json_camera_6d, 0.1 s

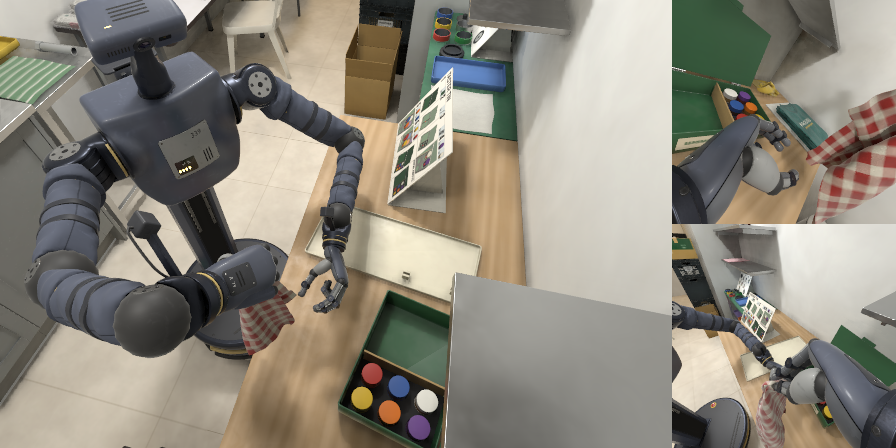R -139 59 611, -20 5 98, 91 -35 21, 0, tips 15 41 125, 25 49 125, 6 48 126, -10 43 56, -22 42 51. L -58 175 895, -68 71 -16, -70 -58 42, 36, tips 15 -21 125, 24 -73 125, 7 -72 125, -10 -40 66, -21 -39 60. Base. Camera 1002, 0 -59 -81
{"right": {"position": [-0.139, 0.059, 0.611], "rotation": [-0.354, -0.935, -0.026, 0.913, -0.351, 0.209], "gripper": 0.000, "thumb": [0.015, 0.041, 0.125], "index": [0.025, 0.049, 0.125], "middle": [0.006, 0.048, 0.126], "ring": [-0.010, 0.043, 0.056], "little": [-0.022, 0.042, 0.051]}, "left": {"position": [-0.058, 0.175, 0.895], "rotation": [-0.207, -0.395, -0.895, -0.700, -0.579, 0.418], "gripper": 0.036, "thumb": [0.015, -0.021, 0.125], "index": [0.024, -0.073, 0.125], "middle": [0.007, -0.072, 0.125], "ring": [-0.010, -0.040, 0.066], "little": [-0.021, -0.039, 0.060]}, "base": [0.000, 0.000, 0.000]}

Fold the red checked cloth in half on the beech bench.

{"right": {"position": [-0.140, 0.059, 0.611], "rotation": [-0.355, -0.935, -0.026, 0.912, -0.352, 0.209], "gripper": 0.001, "thumb": [0.017, 0.064, 0.115], "index": [0.020, 0.038, 0.121], "middle": [0.005, 0.036, 0.119], "ring": [-0.010, 0.043, 0.056], "little": [-0.021, 0.042, 0.051]}, "left": {"position": [-0.074, 0.192, 0.878], "rotation": [-0.193, -0.427, -0.884, -0.675, -0.596, 0.435], "gripper": 0.036, "thumb": [0.015, -0.021, 0.125], "index": [0.024, -0.073, 0.126], "middle": [0.006, -0.072, 0.125], "ring": [-0.010, -0.040, 0.066], "little": [-0.021, -0.039, 0.059]}, "base": [0.000, 0.000, 0.001]}
